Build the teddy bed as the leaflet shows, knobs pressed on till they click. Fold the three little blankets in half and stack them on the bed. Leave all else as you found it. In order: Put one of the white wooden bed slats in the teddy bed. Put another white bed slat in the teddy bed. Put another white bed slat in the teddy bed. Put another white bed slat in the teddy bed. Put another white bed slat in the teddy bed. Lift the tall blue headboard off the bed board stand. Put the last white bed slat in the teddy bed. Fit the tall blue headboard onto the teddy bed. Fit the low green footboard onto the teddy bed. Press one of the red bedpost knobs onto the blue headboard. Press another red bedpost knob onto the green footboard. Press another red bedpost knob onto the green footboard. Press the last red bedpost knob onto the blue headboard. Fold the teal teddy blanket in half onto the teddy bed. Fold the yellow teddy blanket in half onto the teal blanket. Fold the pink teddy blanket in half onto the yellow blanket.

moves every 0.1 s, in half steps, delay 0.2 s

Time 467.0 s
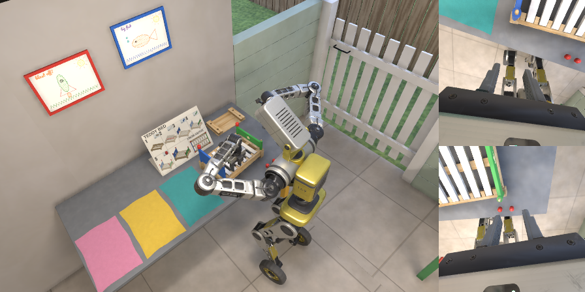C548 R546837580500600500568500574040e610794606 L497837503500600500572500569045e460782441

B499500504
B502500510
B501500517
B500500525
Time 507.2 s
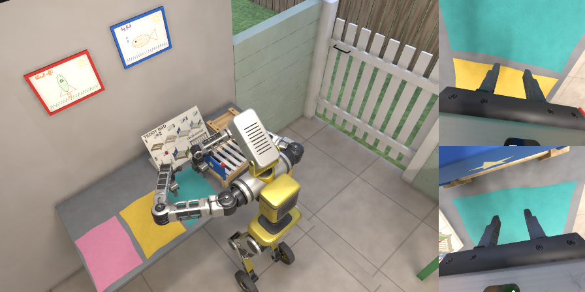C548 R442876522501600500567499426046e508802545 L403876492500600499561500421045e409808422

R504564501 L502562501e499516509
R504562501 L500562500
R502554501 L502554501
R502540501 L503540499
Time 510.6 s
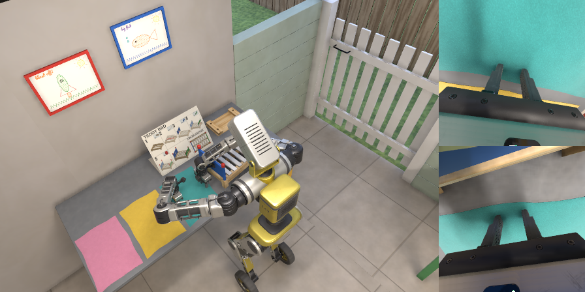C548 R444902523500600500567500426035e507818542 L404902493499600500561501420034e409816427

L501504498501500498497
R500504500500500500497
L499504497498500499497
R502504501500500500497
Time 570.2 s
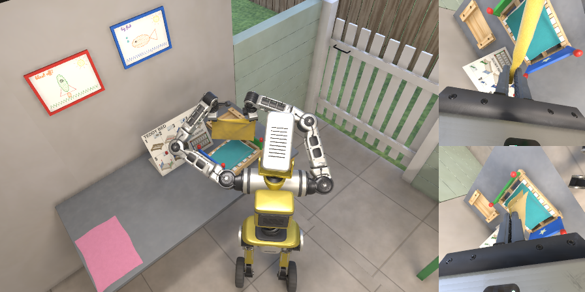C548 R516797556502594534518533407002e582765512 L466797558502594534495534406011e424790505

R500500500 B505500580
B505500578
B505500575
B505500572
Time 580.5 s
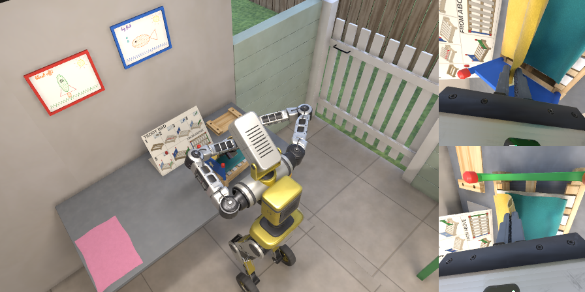C548 R507859583470587539575547453003e594804570 L471859548449579533555560442011e444795488

R506508495 L506508495
L502502497
L500500500500500500500
L500500500
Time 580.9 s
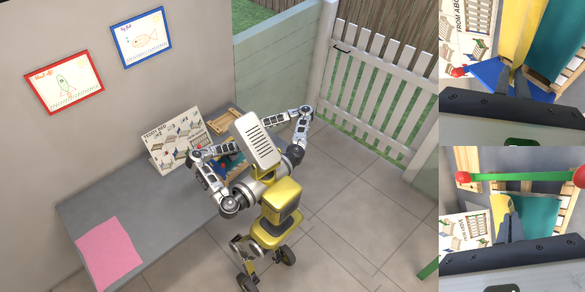C548 R509862581470587540575547454003e596805569 L472862547448578534555561443011e444796489

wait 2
R502504497502500501500 L502506497
R506510492 L506510492502500501500
R510514490503500502500 L509514491
R510516490 L510516490
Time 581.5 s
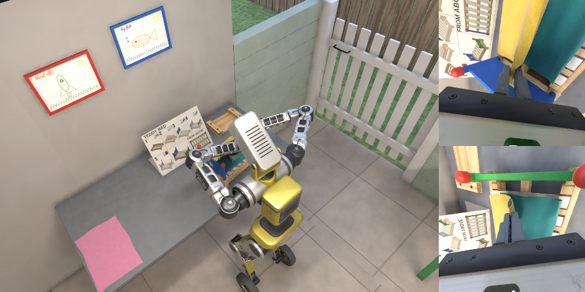C548 R509862581469586540575548454003e596806569 L472862546448578534555561443011e445796489

R510516490 L510516490500500503500
R510516490500500503500 L510514490
R510516490502500504500 L510514490502500501500
R510514490 L510516490
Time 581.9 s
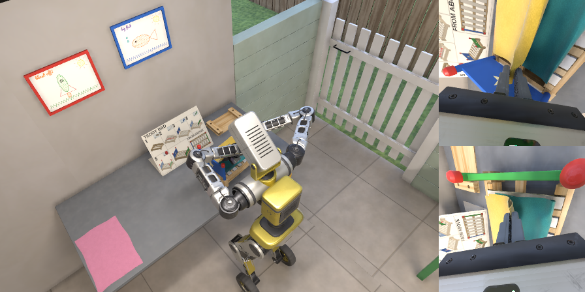C548 R511865578469586541574549454003e598807568 L475865544447577535554563444011e446798490

R510516490502500501500 L510516490
R510516492e508502499 L510516490502500501500
R509514491502500501500e507500497 L509514491
R510512490503498502500e505500496 L509514491
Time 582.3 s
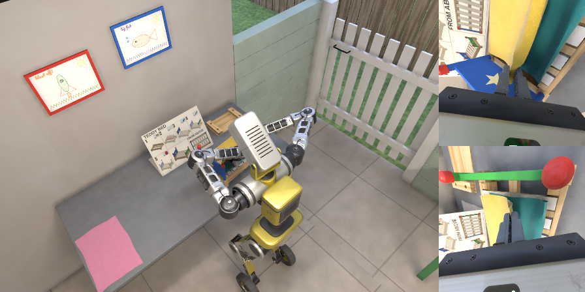C548 R513869576467584542573551455003e600809567 L477869542447577536554563444011e447800491

R509512491e509504494 L509514491
R509512491502500501500 L509512491
R509512491 L507512490
R509512491502500501500 L507512490
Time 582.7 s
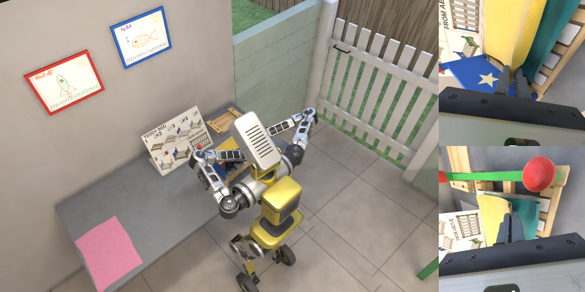C548 R515872574466583543573553456003e602809567 L479872540446576537553564445011e448802492

R507512493 L509512491
R509512491502500501500 L509510491
R509512491 L509510491
R507510493502500501500 L507510493
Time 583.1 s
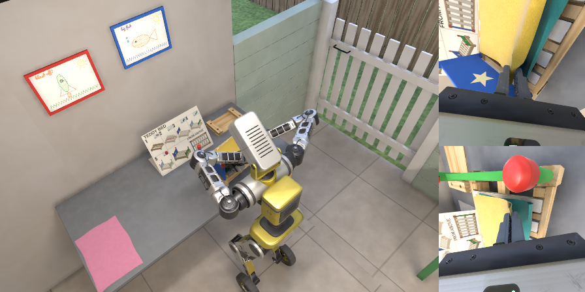C548 R517875572465583544572554457003e603811566 L480875538446576537553564445011e449804493

hold
L501502498
hold
hold
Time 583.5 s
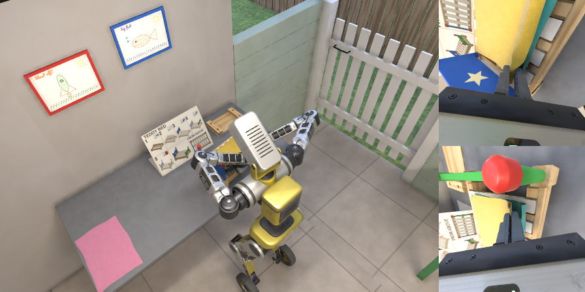C548 R518877571464582545572555457003e604812565 L482877536446576537553564445011e450805493

R500500500500500500520 L500500500500500500517
hold
hold
hold
hold
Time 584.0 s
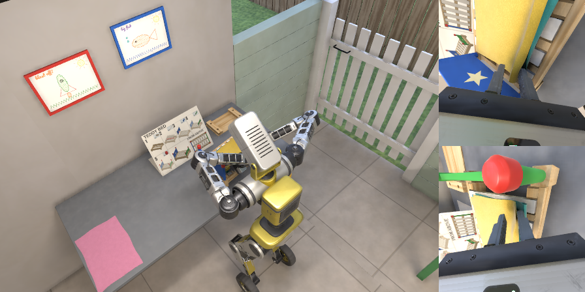C548 R518877571464582545572555457022e604812565 L482877536446576537553564445028e450805493

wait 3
R502496497498500499500 L505492496
R505492493495500497500 L510486490
R509486491491500491500 L512480486498500499500
R511482488486500488500 L515476486
R514480488486500485500 L513474485498500499500
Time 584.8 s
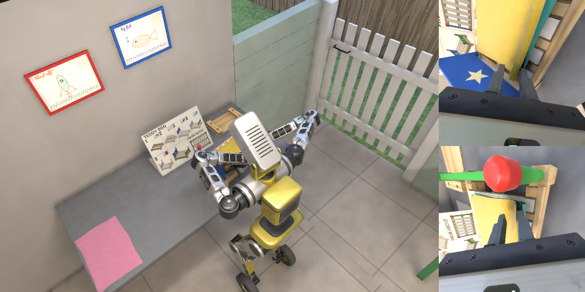C548 R519876570465583544573553456023e605811565 L483875535446576536553564445028e450804493

R514476488484500484500 L512470486498500499500
R511466488484500484500 L509460491497500498500
R510456490485500487500 L506450495493500495500e491470491
R507448493486500488500 L502442497493500495500e491462489
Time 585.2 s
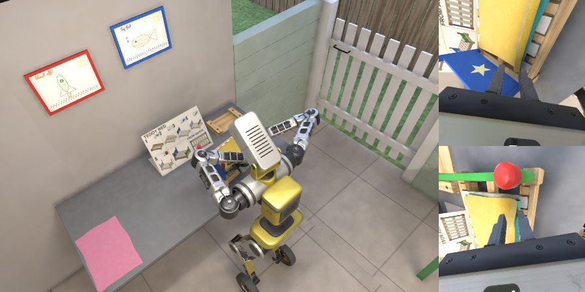C548 R522871567475591534578540451023e604809565 L486869532447577536554563444028e450801493

R502444497488500486500 L501438498495500494500e490460486
R501442498489500488500 L501440498492500490500e489448480
R501440498488500489500 L500442500492502487500e483452476
R501436498485500490500 L500442500492504480500e467472470
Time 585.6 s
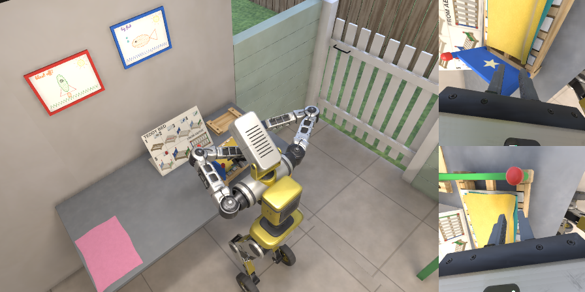C548 R523860566484596524581527448023e602804566 L487857531450581532556558441028e448794491

R500436500482500490500 L500446500489506473500e460486467
R498442499483500493500 L500454500491506474500
R500452500486500495500 L500462500494506481500
R502464501491500496500 L500474500495504487500
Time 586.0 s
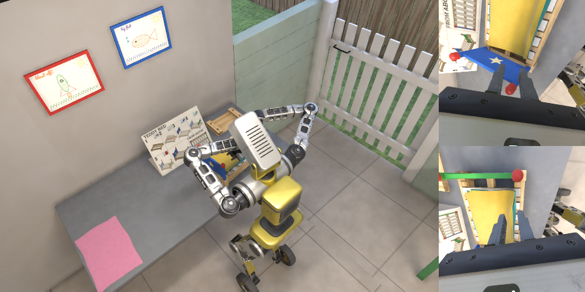C548 R523846565492599513583514446023e599798567 L487844531465589528562545436028e442786484

R500478500495500497500 L500484500497502491500
L500492500
R500498500498500499500
hold
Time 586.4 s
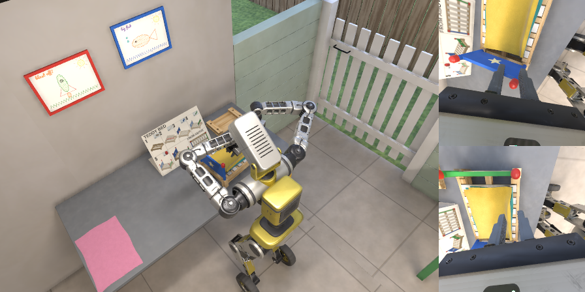C548 R523837565495600506583507445023e597796568 L487837531476594525565535432028e438786481

hold
hold
B500500503
B499500510
B498500517
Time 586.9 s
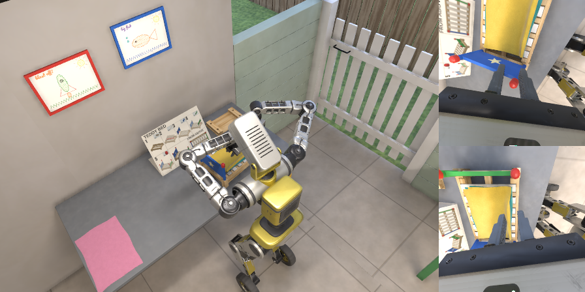C548 R523837565495600505583507445023e597796568 L487837531476594525565534432028e438786481

L500500500 B498500523
L500500500 B497500530
R499500502 B497500537
L498500499 B496500542
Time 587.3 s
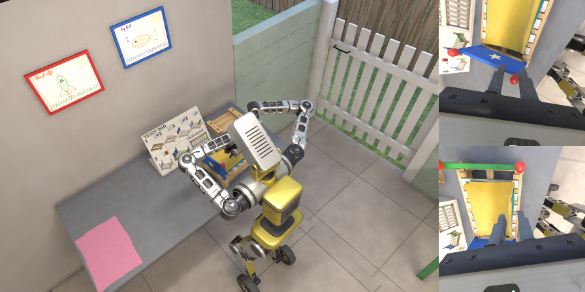C548 R518837564495600505586507449023e591796570 L484837528475594524568535435028e437786475

R498500499 B496500548
R499500499 B495500554
B495499559
B494499563
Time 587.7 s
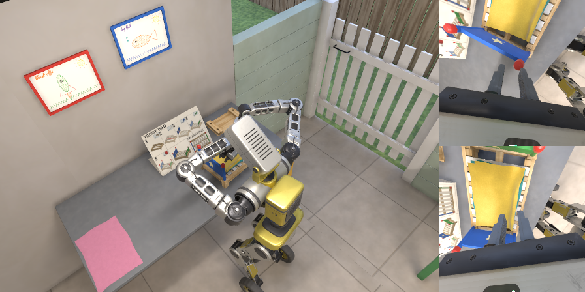C548 R505837560495600504592507461023e577796575 L476837519472594521576535445028e436786461

B494500567
B494500571
L499500498 B493500574
B493499577
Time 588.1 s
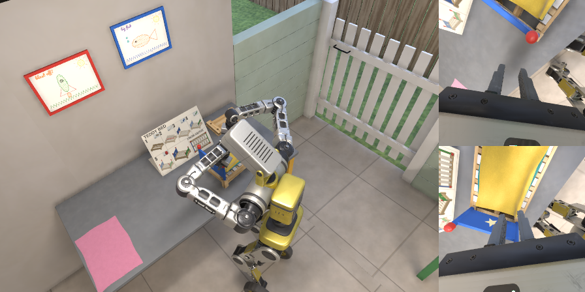C548 R487837550494600503598507479023e554795579 L466837505469594515585535460028e438786440

B493499579
B493499581
B493500581
R499500498 B492500582
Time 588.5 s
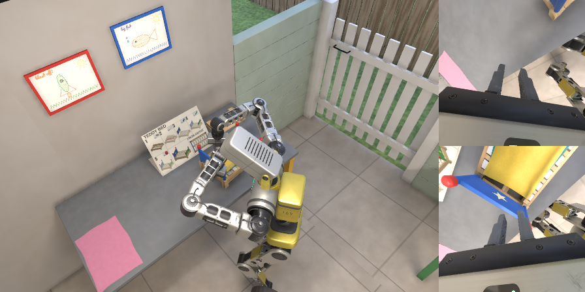C548 R468837534493600501600506503023e526795578 L458837485466594507592535482028e447786415

B492500582
B493499581
B493499580
B493499578
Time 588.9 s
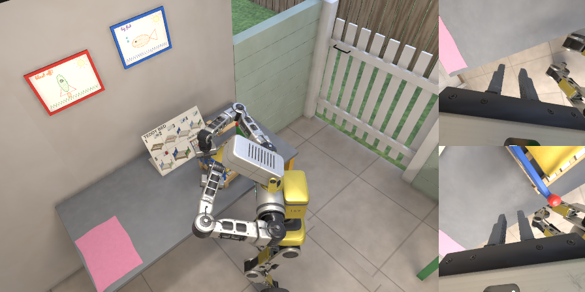C548 R452837511493600500596506528023e497795569 L455837462466594498594535506028e462786391

B493500575
B494500572
B494500569
R500500502 B494499565
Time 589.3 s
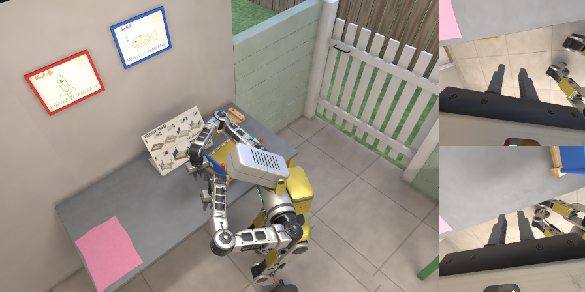C548 R443837487494600498586506551023e473795554 L458837440467594490590535528028e482786373

B494499561
B495500556
B496500551
L500500500 B496500545
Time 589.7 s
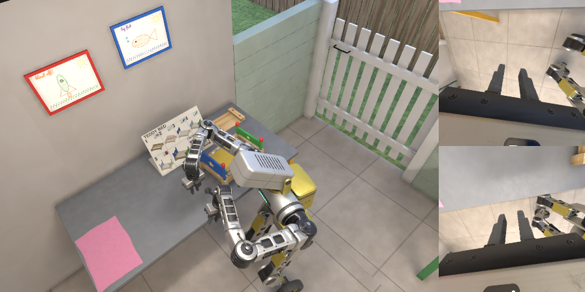C548 R440837466494600497574506567023e456795538 L465837423470594483582535546028e501786362

B496500539
B497500532
B498500526
R499500502 B498500520
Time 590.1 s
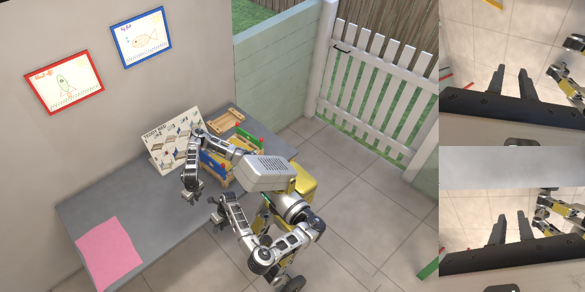C548 R441837451495600496563507577023e446795524 L471837411472594479574535557028e516786357

L499500502 B499500513
R501500503 B500500506
B502500501
B508500500
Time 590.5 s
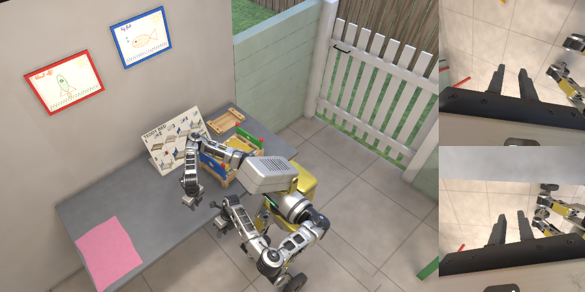C548 R442837444495600496558507581023e442796518 L475837407474594478571535562028e523786355

B516500500
B524500500
B531500500
B537500500
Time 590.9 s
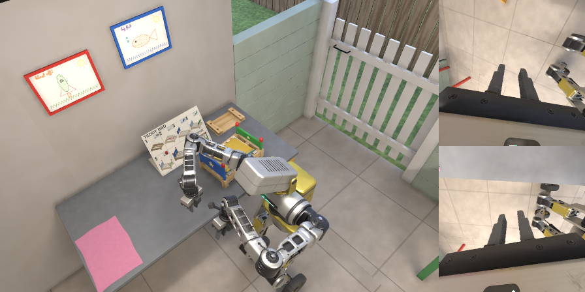C548 R439837442495600495558507581023e439796516 L472837405474594477570535562028e520786353

B543500500
B549500500
B555500500
B559500500
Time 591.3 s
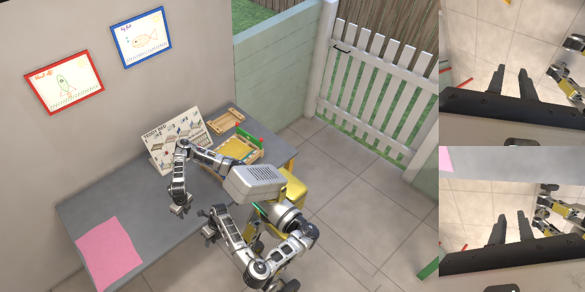C548 R426837433495600495558507581023e427796506 L459837395474594477570535562028e507786343

B562500500
B565500500
B567500500
B569500501
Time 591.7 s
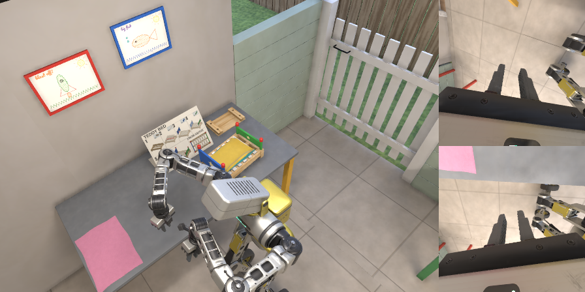C548 R406837416495600495558507581023e406796490 L438837379474594477571535562028e487786327

B570500501
B569500500
B568500500
B566500500
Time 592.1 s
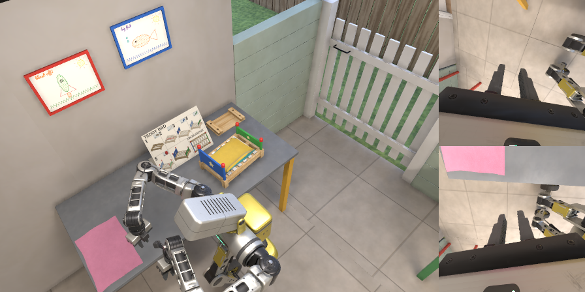C548 R381837397495600495558507581023e382796471 L414837360474594477570535562028e463786308

B564500500
B560500500
B556500500
B551500500
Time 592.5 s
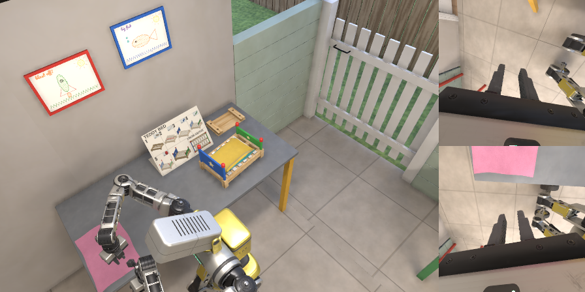C548 R358837379495600496558507581023e358796452 L391837341474594477570534562028e439786290

B546500500
B540500500
B533500500
B526500500
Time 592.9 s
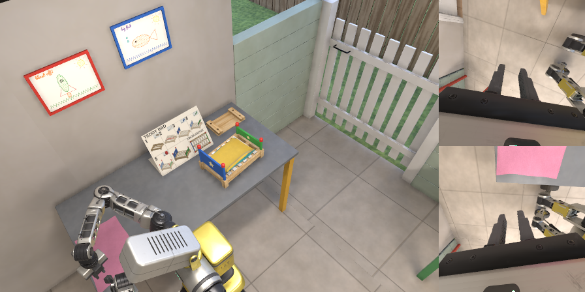C548 R339837364495600496558506581023e340796438 L372837327474594477570534562028e421786276

B519500500
B512500500
hold
B501500497
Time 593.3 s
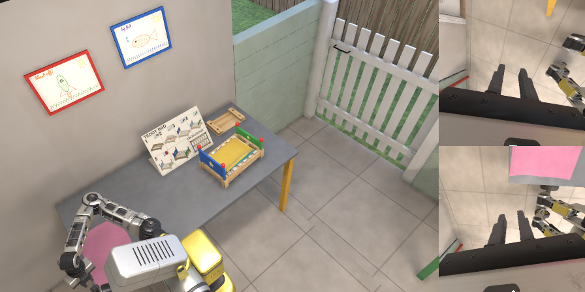C548 R329837357495600496558506581023e330796430 L362837319474594477570534562028e411786268

B500500491
B501500483
B503500477
L499500502 B504500471
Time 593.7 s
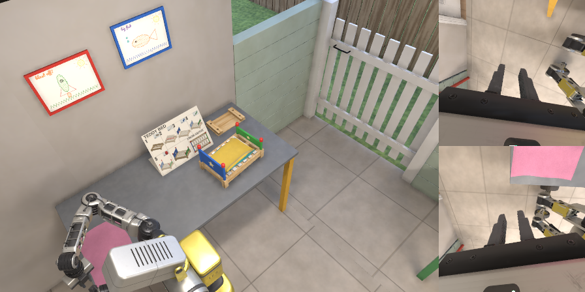C548 R329837358495600496559507580023e330796431 L361837320474594478571535561028e409786268

B504500464
R499500502 B504500458
B504500453
B505500447
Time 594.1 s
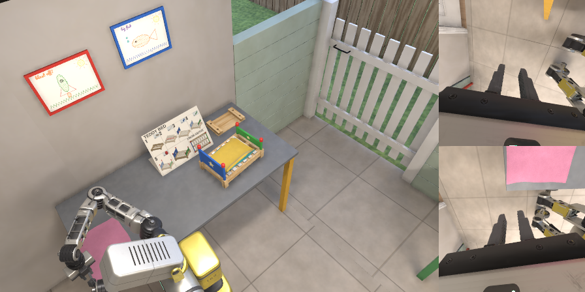C548 R327837367494600496566507575023e335796440 L356837326472594480576535555028e399786270

B506499442
B506499438
R501500503 L499500502 B506500434
B506500430
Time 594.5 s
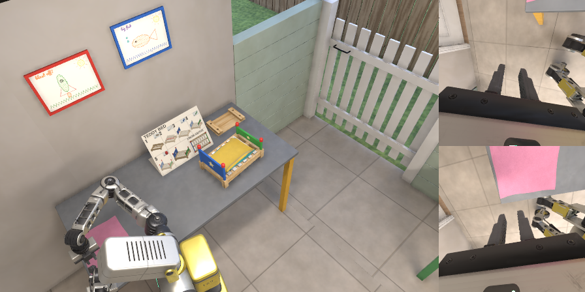C548 R327837384494600497577507563023e347796455 L349837339469594485584535541028e383786277

B507499426
B507499423
B507500422
B507500420
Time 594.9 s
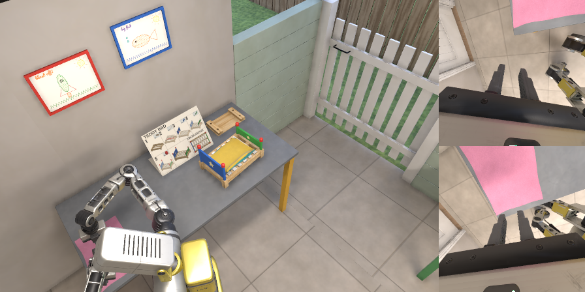C548 R332837407493600498589507545023e367796471 L344837358466594492591535522028e363786290

B508499419
B508499418
B508499418
B507500418
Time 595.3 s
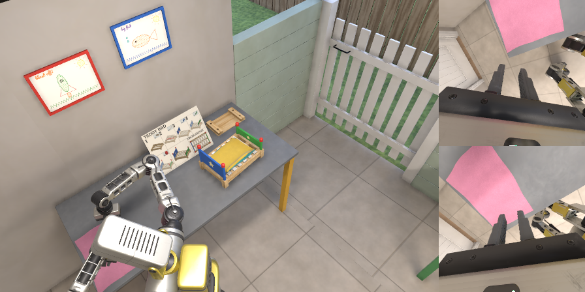C548 R343837430493600500597507522023e393796485 L342837380465594501594535499028e344786310

B507500419
B507500421
B507499423
B507499426
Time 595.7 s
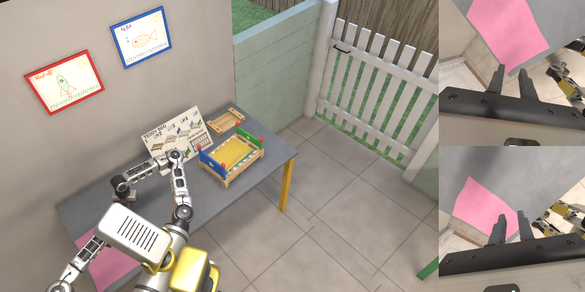C548 R360837451493600502600507496023e422796491 L347837403467594509591534475028e331786335

B507500429
B507500433
B506500437
B505499441
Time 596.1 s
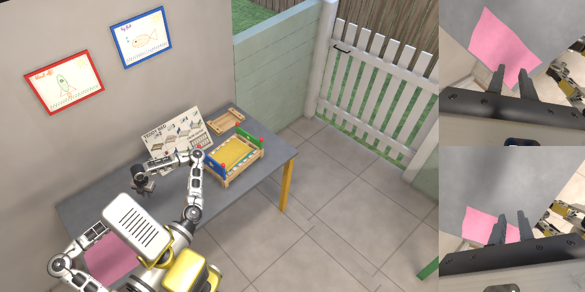C548 R380837466494600503596507473023e449796490 L356837422470594517582534455028e324786359

R500500500 B505499446
B505500451
B504500457
R498500499 L498500499 B503500463
